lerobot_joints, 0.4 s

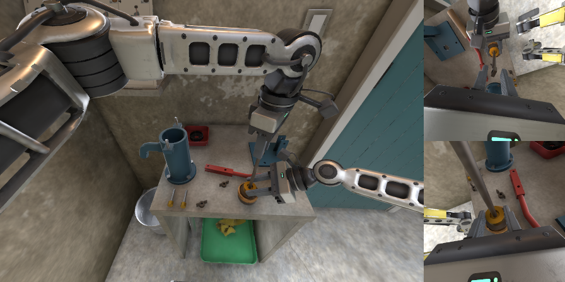R joints 58 62 -86 111 114 -30 120, 396 -108 65, 15 80 -59, 98 -19 0, 39. L joints 107 -5 -96 77 -72 87 136, 395 -106 233, 0 0 -100, -82 57 0, 28. Torso joints 352. Base. Head 3 41. Camera 124 4 493, 75 4 -66, 5 -100 0
{"right_j1.pos": 57.5, "right_j2.pos": 62.2, "right_j3.pos": -86.4, "right_j4.pos": 110.9, "right_j5.pos": 113.8, "right_j6.pos": -30.3, "right_j7.pos": 119.7, "right_grip.pos": 36, "left_j1.pos": 107.1, "left_j2.pos": -5.3, "left_j3.pos": -95.6, "left_j4.pos": 77.1, "left_j5.pos": -71.9, "left_j6.pos": 87.1, "left_j7.pos": 136.3, "left_grip.pos": 25, "t1.pos": 352.1, "forward.pos": 0.0, "left.pos": 0.0, "turn_left.pos": 0.0, "pan.pos": 2.8, "tilt.pos": 41.3}

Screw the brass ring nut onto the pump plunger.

{"right_j1.pos": 57.6, "right_j2.pos": 62.1, "right_j3.pos": -86.5, "right_j4.pos": 110.7, "right_j5.pos": 113.5, "right_j6.pos": -30.1, "right_j7.pos": 120.0, "right_grip.pos": 26, "left_j1.pos": 105.4, "left_j2.pos": -5.1, "left_j3.pos": -93.6, "left_j4.pos": 77.2, "left_j5.pos": -74.1, "left_j6.pos": 88.7, "left_j7.pos": 109.7, "left_grip.pos": 26, "t1.pos": 352.0, "forward.pos": 0.0, "left.pos": 0.1, "turn_left.pos": 0.0, "pan.pos": 2.8, "tilt.pos": 41.1}
